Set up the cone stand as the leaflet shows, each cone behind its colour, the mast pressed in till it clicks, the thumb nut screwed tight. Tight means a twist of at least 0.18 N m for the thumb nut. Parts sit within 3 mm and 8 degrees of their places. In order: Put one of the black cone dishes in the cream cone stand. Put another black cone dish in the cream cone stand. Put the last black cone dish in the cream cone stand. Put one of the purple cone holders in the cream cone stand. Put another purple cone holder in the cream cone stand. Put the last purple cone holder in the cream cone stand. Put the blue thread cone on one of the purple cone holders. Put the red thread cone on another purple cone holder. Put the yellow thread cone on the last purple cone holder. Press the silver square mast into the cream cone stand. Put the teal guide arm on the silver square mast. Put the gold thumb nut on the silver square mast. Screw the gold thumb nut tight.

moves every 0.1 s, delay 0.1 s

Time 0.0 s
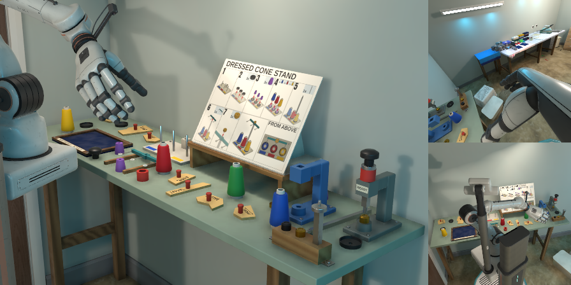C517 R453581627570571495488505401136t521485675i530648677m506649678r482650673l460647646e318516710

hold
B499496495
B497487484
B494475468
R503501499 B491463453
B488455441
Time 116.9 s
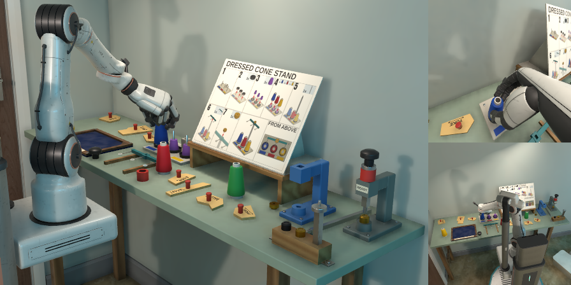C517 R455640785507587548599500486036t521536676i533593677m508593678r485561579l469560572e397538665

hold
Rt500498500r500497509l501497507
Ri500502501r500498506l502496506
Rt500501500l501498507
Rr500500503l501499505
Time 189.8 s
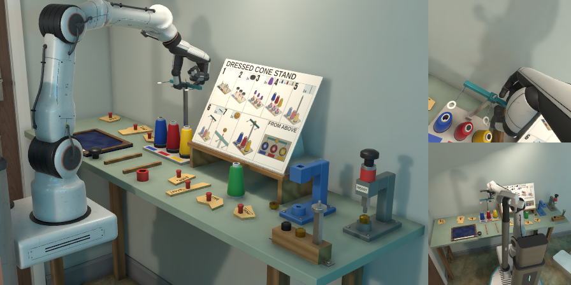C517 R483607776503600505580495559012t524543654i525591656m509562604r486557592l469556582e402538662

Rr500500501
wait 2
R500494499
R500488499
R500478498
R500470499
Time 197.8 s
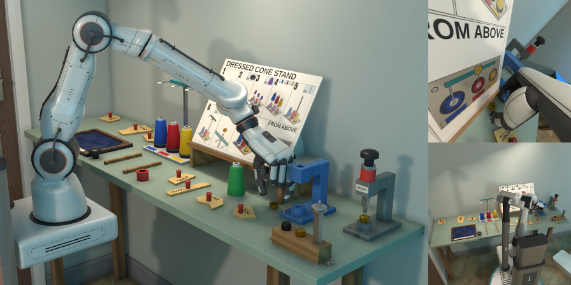C517 R546654649499600501585501447026t521533676i521600678m509561606r486557594l470555585e424542652

R499499500
hold
hold
R499501500
R499503501
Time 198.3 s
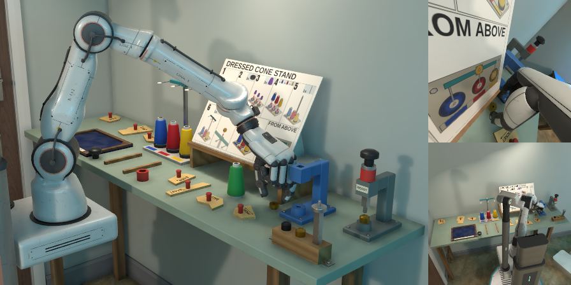C517 R547654649500600500584500446026t521533676i521600678m509561606r486557594l470555585e425542652

R500505501
R500505500
R499505500
R499504500
R499505500
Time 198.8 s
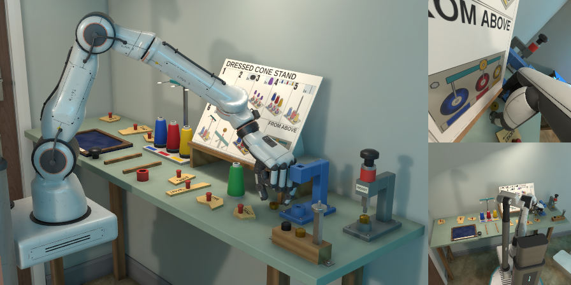C517 R547657649500600500584500446026t521533676i521600678m509561606r486557594l470555585e426543653

R499505500
R499505500
R499505500
R499505500
R499505500
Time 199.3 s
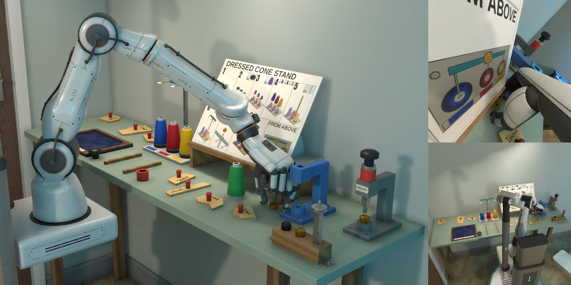C517 R547660649500600500584500446026t521533676i521600678m509561606r486557594l470555585e427543653

R499504500
R499499500
hold
hold
hold
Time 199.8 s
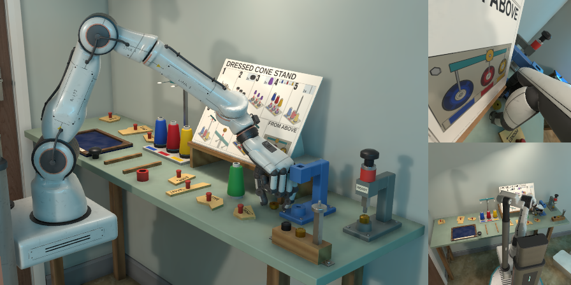C517 R547660649500600500584500446026t521533676i521600678m509561606r486557594l470555585e428544653

hold
Ri500499500
Rt500505500i500494500
Rt500511500i500488500
Rt500511500i501487500
Rt500510500i500493499
Rt500503500i501494500
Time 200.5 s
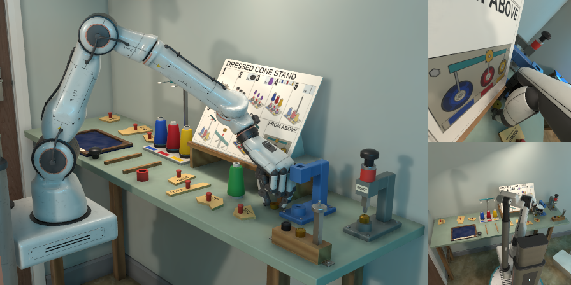C517 R547660649500600500584500446010t521544677i522589679m509561606r486557594l470555585e427543653

Rt500500499i500495499m500500499
R499500500t500503498i501491498m500500496r500500497l500501497
Rt501508497i501489496m500499495r500500496l501500496
Rt501510498i501491497m500500495r500500496l501501496
R499500500t501511498i501491498m500500495r500500496l501501496
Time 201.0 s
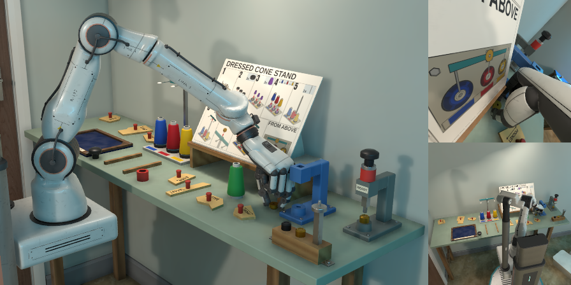C517 R547660649500600500584500446010t521542676i522586678m509561602r486557590l470556581e428544653

Rm500500495r500500496
R499501500m500500496r500501496l500501497
Rm500500496r500501496l500501497
Rt501510497m500500496r500501496l500501497
R499500500m500500496r499501496l500501497
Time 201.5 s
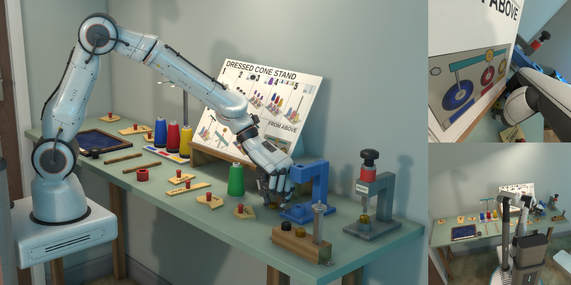C517 R547660649500600500584500446010t521543676i522586678m509562594r486558584l470558576e427543653

Rm500500496r499501497l500501497
hold
Rt501510498m500502498r500502498
hold
hold
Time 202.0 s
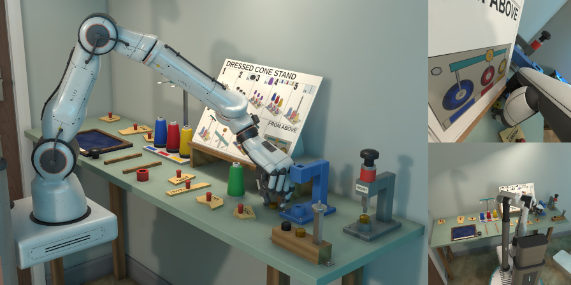C517 R546660650500600500584500446010t521543676i522586678m509563590r486560580l469559573e427543653

R499491500
R497481500501499500500
R486471501504498498500
R472466502507497497500
R460464504509495495500
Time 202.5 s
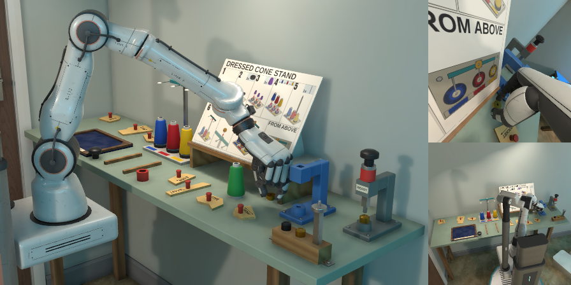C517 R541650650503600505586500449011t521543676i522587679m510564590r486560580l469559573e416540651

R454464508511493494500
R455464518512491495500
R461462528511489497500
R470463537510488499500
R476463543509486500500
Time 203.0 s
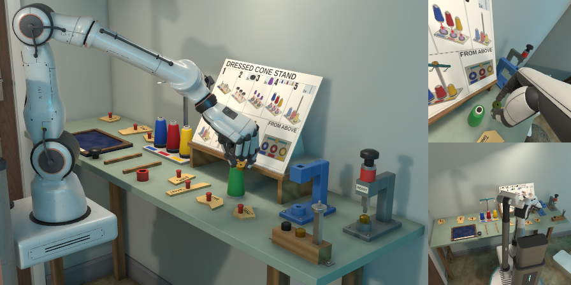C517 R520630662509597524593500464011t521543676i522587679m510564590r486560580l469559573e383537648

R480464547508485501500
R484464548508485501500
R486465551508484501500
R487465551507484501500
R487466550507484502500
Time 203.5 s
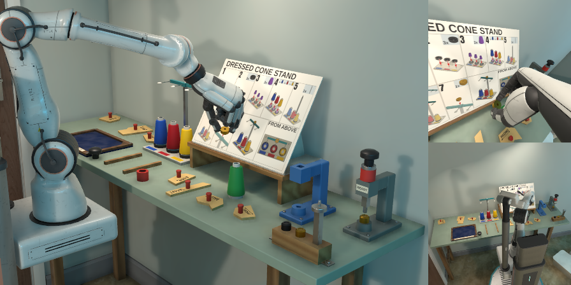C517 R511613686502593536599503488011t521543676i522587679m510564590r486560580l469559573e376539646

R487465551508484501500
R488466552508484501500
R488466551508485501500
R488466551508485501500
R487466551507485501500
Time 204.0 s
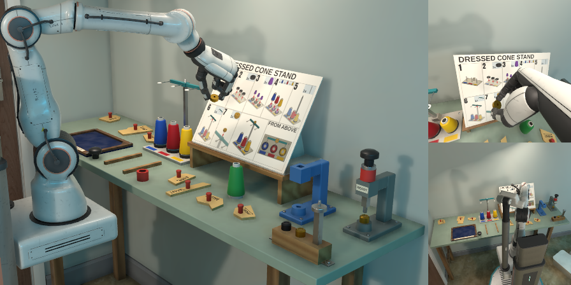C517 R503595714489589544599504516011t521543676i522587679m510564590r486560580l469559573e379538645

R486468553506485500500
R486471554504485499500
R484475556501485498500
R482478559498486496500
R479486560493487493500
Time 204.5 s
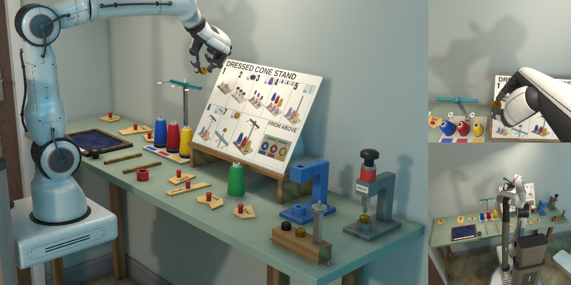C517 R494579746479589541589501545011t521543676i522587679m510564590r486560580l469559573e392537648

R476493562488487491500
R475502561484489488500
R474509560481490486500
R476515551482492487500
R482518538486494489500
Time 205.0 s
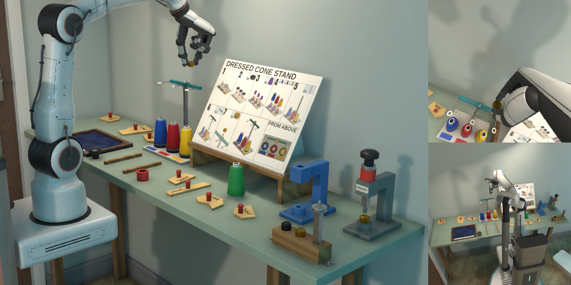C517 R481582775494600508579500561011t521543676i522587679m510564590r486560580l469559573e404539663

R490519521492496493500
R495519508
R499512500
R500504498501500500500
hold
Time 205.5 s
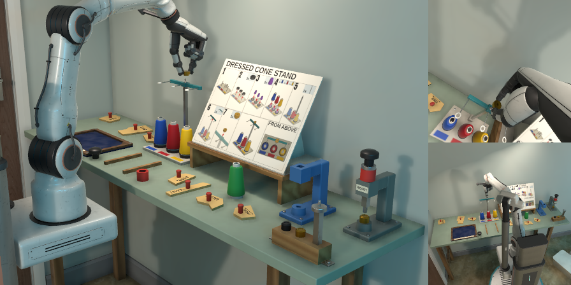C517 R479590781500600500577500564011t522543676i522587679m510564590r486560580l469559573e405540668

hold
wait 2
R500498498
R501498497
hold
hold
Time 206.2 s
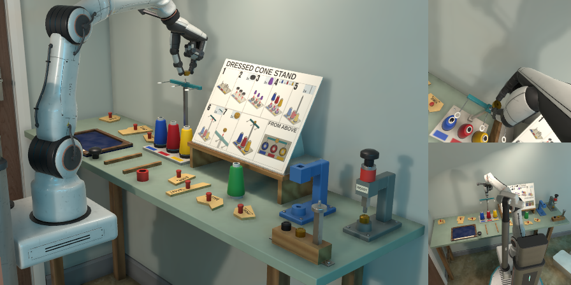C517 R479590781500600500577500564011t522543676i522587679m510564590r486560580l469559573e405539667

hold
R499499499
R498501499500500499500
R496503499501500498500
R496503499501500498500
R497503499501500498500
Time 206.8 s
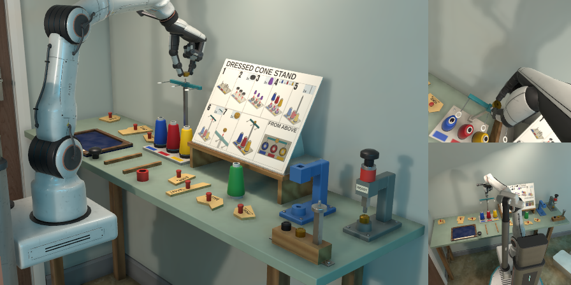C517 R478591781502600501577498564011t522543676i522587679m510564590r486560580l469559573e404539666

R499503499
R499504498
R499504499
R499504499
R500504499
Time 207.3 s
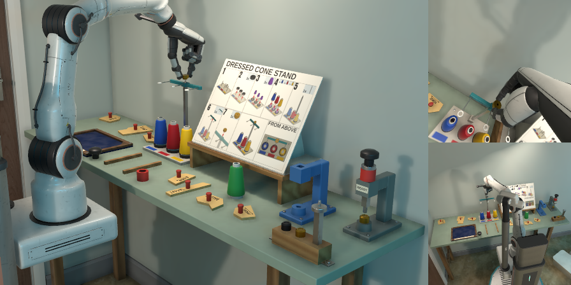C517 R478593781503600501577497564011t522543676i522587679m510564590r486560580l469559573e403539665

R500504498
R500504498
R500502499
R500501499
hold
R500499499
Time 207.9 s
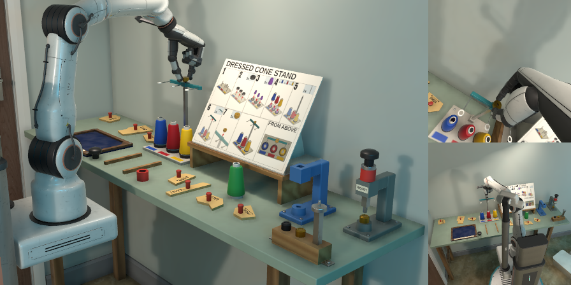C517 R478595781503600501577497564011t521543676i522587679m510564590r486560580l469559573e403539665

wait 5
Rt501508498i501491497m500500499r499501499
Rt500503499i500496499r500501500
Rt500499500i500501500m500500501r500499500
Rt500499500m500500501r500499500
Rt500499500i500502500
Rt500498500i499502500
Rt500496500i499505500r500500501l500500501
Rt500491500i499510499m500497505r500497504l501498505
Rt500494500m500499505r500498508l500498504
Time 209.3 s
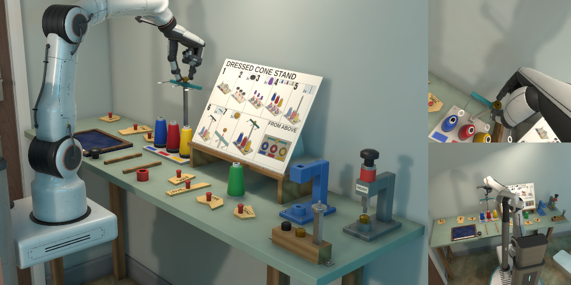C517 R478595781503600501577497564018t521539676i521592679m510564590r486559581l469559573e403539665

Rt500498500i500505500m499499510l501498508
R499499498r500500504
R497500496499500501500m500500504r500500503l501499506
R495501493499500503500m500500503r500500503
R496501490499500503500m500500503r500500503
